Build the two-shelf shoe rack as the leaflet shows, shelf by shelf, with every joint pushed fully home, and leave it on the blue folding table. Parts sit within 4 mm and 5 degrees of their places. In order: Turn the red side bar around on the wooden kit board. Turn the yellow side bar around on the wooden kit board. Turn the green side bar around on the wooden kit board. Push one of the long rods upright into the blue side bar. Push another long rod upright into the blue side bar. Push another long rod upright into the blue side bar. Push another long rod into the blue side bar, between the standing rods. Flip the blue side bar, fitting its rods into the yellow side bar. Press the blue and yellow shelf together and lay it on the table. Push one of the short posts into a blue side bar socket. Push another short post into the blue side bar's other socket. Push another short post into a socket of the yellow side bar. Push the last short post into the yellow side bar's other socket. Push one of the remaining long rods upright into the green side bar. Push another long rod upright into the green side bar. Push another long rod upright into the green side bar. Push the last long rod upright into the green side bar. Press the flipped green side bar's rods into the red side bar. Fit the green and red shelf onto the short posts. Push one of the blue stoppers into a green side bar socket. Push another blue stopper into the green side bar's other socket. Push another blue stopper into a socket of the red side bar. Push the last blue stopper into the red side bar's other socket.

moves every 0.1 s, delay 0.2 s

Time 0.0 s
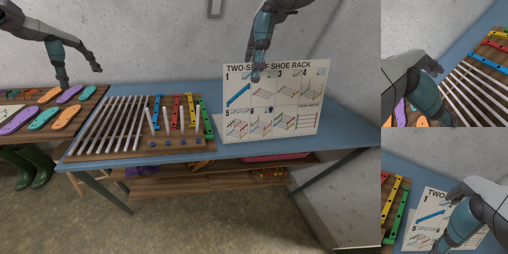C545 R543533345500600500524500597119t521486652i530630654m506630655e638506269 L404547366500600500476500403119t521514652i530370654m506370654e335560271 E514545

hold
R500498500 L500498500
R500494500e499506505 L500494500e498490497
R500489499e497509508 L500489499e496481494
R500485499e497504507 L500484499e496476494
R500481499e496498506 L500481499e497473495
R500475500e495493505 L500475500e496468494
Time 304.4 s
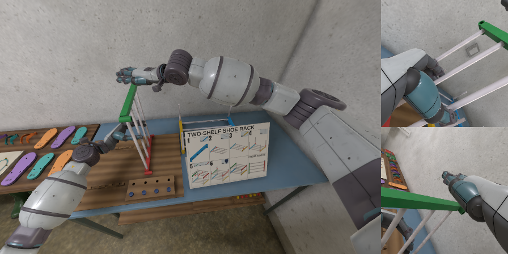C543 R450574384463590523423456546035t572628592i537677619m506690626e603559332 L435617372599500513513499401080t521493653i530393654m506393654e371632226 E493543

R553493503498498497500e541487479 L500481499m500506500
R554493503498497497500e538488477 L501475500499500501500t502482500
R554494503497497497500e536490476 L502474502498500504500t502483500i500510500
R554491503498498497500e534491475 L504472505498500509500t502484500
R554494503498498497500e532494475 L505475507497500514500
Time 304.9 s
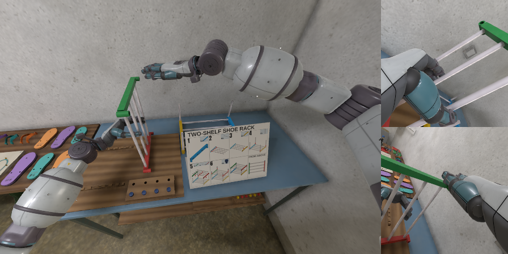C543 R480571385466592520419461543035t572628592i537677619m506690626e625552320 L435609372599501514514498401080t521493653i530393655m506392655e364625228 E493543

R554494503498498497500e530494475 L506473508496500517500t502483500
R554493503498498497500e527494475 L506473509496500518500
R554493503498497497500e524495476 L507473509496500519500
R554493503498497497500 L507473509496499520500
R554494503498498497500 L508474509495499520500
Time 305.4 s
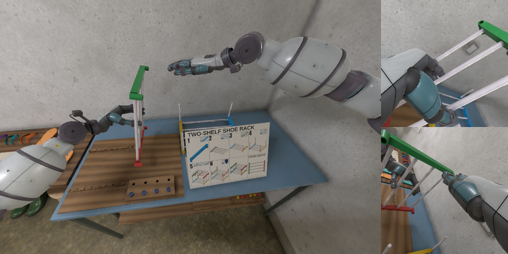C543 R509567387470594516415466541035t572628592i537677619m506690626e641550306 L438595376595529512514496401080t521493653i530393655m506392655e347598240 E493543

R554493503498498497500 L508474510495499519500
R553493503498498497500e517494479 L512477511496499519500
R553493503498498497500e515493481 L518484512497499519500
R553493503498498496500e514494481 L526492514497499519500
R554493503498498497500e511495484 L534501515497498519500
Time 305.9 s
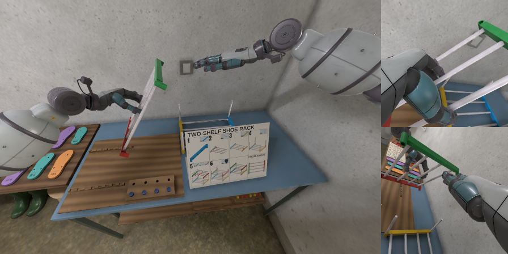C543 R538563388474596513412471537035t572628592i537677619m506690626e651548293 L443584381578561511518494402080t522493653i530393655m506392655e347586259 E493543

R554492504498498497500e510495485 L539505516498498520500
R554494503498498497500e508495488 L542509516498498520500
R553493503498498497500e507495489 L542508516498498520500
R553493503499498497500e506495490 L542509516498497519500
R544494502499498497500e504496493 L536508514498498516500t501482499
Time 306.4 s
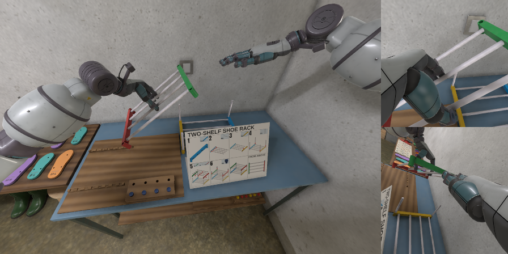C543 R567559389478597509409476534035t572628592i537677619m506690626e657545285 L460587390551585510524497403080t522493653i530393655m506393655e363583286 E493543

R524497501 L520505507499499509500m500506499
L505501501500500503500
Lt500484500
Lt500485500i500509500m500505499
Lt500486500
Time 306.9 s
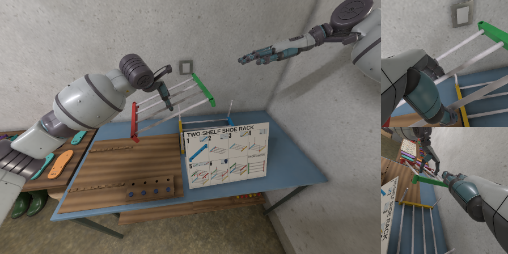C543 R582557389480598507408479532035t572628592i537677619m506690626e657544283 L471590394534594509527500404080t522493653i530393655m506393654e373580298 E493544

R502501500 Lt500486500i500508500
R503502501 Lm500505500
R502501501 Lt500485500
R500500500 Li500509500
Lt501485500
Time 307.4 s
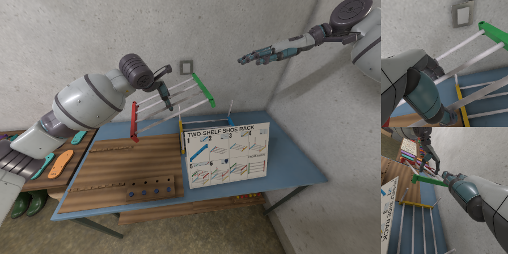C543 R582557390481598507408480532035t572628592i537677619m506690626e658544283 L471590394534593509527500404080t522493653i530393655m506392654e373580298 E493543

hold
hold
R521498500499499499500 L518504507499499508500
R538495501499498498500 L535508514498498516500
R537495502499498498500 L545510517497498520500
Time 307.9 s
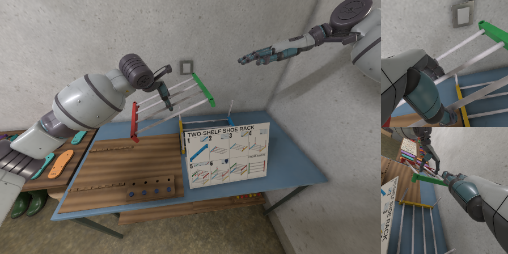C543 R583557389481598507407480532035t572628592i537677619m506690626e658544283 L472590395533594509527500404080t521493653i530393655m506392655e377579301 E493544

R525499502 L546510518498498520500
R511499501 L544505517498500517500e553474537
L541499517498502513500t501481500i500511500m500506499e548467532
L540493517498506506500t502469497i499519499m500511498
L543492517498509500500t503458494i499526498m500514498
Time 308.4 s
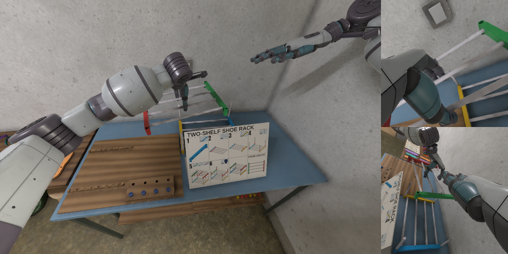C543 R596555390483598505406482530035t572628592i537677619m506690626e658544281 L493594403502600505528504404080t522493653i530393655m506392655e404566321 E493544

L547500515498509498500t503457494i499527497m500514498
L549510513499507498500t502457493i500528497m501516498
L549518510499505499500t502460494i500527497m501515498e540508508
L545521508500504499500t502461495i500525498m501514499e539510506
L534522505500503499500t502464495i500523498m500513498e528511502
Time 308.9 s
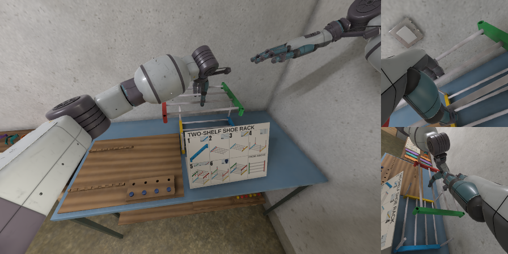C543 R596555390483598505406483530035t572628592i537677619m506690626e658544282 L517595411500600500516500401078t522492653i530393654m506394654e425563328 E493543

L521521503t502466496i500522499m500512499
L509518501501501499500t501467496i499521498
L502512501t501468497i499520499m500511499
L500505500t501469497
hold
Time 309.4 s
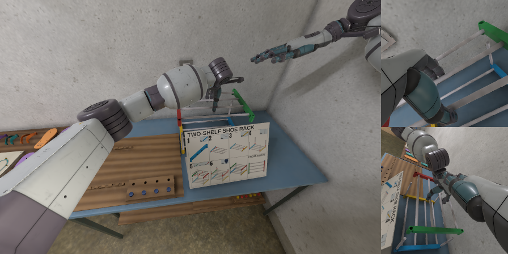C543 R596555390483598505406483530035t572628592i537677619m506690626e658544282 L531606414501600500512500401078t522492653i530393654m506394655e434568329 E493543

Lm500511498
hold
Lt501468496m500512498
Lt501467496i500521498
R499499500
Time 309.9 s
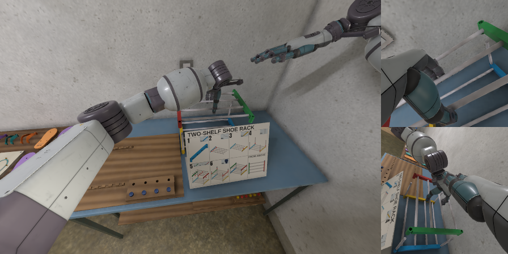C543 R596555390483598505406483530035t572628592i537677619m506690626e658544282 L531607414501600500512500401078t522492653i530393654m505394654e434568329 E493543

R498499499
R498499499 Lt501468497i500520499
Lt501469497i500519499m501511499
hold
hold
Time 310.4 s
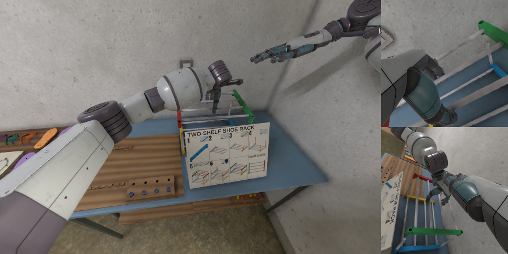C543 R596555389483598505406483530035t572628592i537677619m506690626e658544282 L531607414501600500512500401078t522492653i530394654m505394654e434568329 E493543

hold
Rt511493503i497495506m500493507
Rt527466522i493487514m499452528
Rt521430544i488468526m500392516
Rt484399557i489460527m502380471
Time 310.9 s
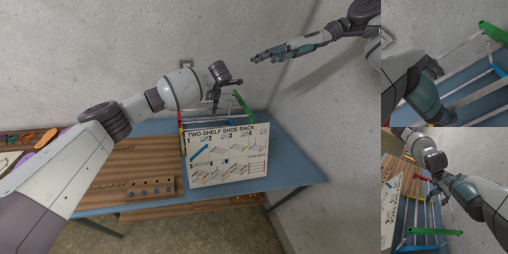C543 R596555389483598505406483530035t577625593i536675622m506686630e658544282 L531607414501600500512500401078t521492653i530394654m506394655e434568328 E493543

Rt428389542i491468519m503416445
Rt429421520i496484508m503468454
Ri498492503
Rt485485496m500498492
Rt494495498m500500494 L500500500
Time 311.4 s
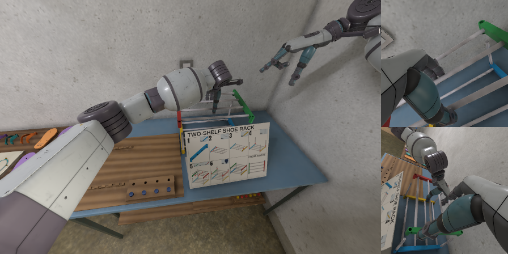C543 R596555390483598505406483530079t532495655i522632652m508555600e658544282 L531607414501600500512500401078t521492653i530394654m506394655e434568328 E493543

L502502500499499500500
Rm500500498 L505505500498498499500t502469497
L506508500
L504509500499500500500
L501509500
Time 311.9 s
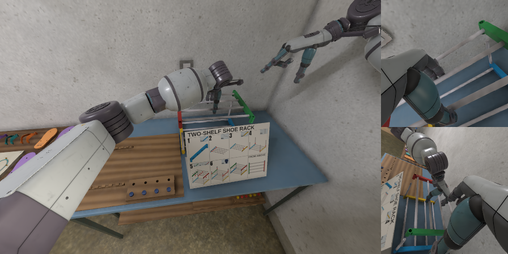C543 R596555390483598505406483530085t522486652i522630653m508555593e658544282 L532609414502600498513498401078t521492653i530394654m506394655e436569329 E493543

L500508500
L499509499
L500508500
L500507500
L500506500
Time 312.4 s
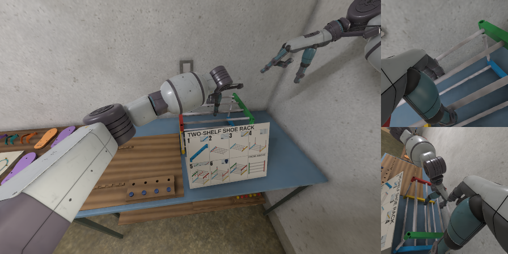C543 R596555390483598505406483530085t522486652i522630653m508554593e658544282 L533614414502600498513497401078t522492653i530394654m506394655e437571328 E493543

hold
hold
L500499499
hold
hold
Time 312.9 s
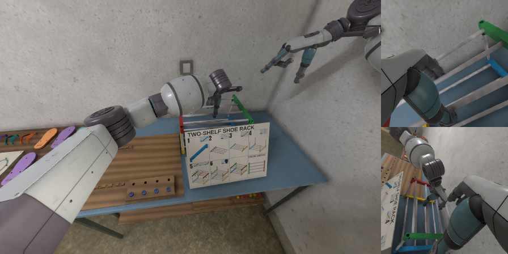C543 R596555389483598505406483530085t522486652i522630653m508554593e658544282 L532616414502600498513498401078t522492653i530394654m506394655e437572328 E493543

hold
Lm500511498
L500500500
L500501500
L500502500
L500503501
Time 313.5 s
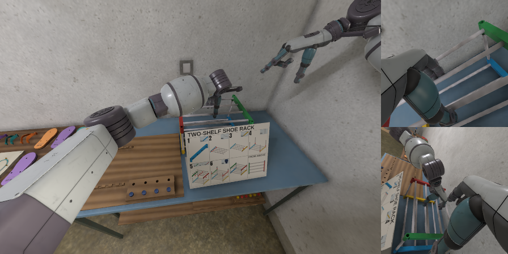C543 R596555390483598505406483530085t522486652i522630653m508554593e658544282 L533617414502600498513497401078t522492653i530394654m506394654e437572328 E493543

L500503500
L500503500
L500503500
L500502500
L500501500
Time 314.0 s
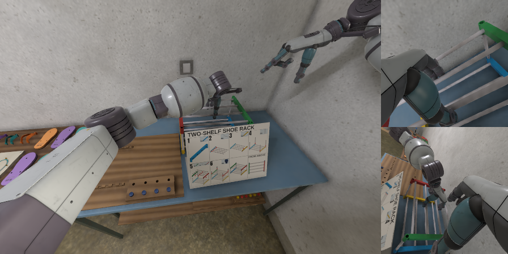C543 R596555389483598505406483530085t522486652i522630653m508554593e658544282 L533619414502600498513497401078t522492653i530394654m506394654e437573328 E493543

L500500500
hold
hold
hold
R500499500t500508502i500497501 L500501500
R500498500t500512502i500494502 L500502500
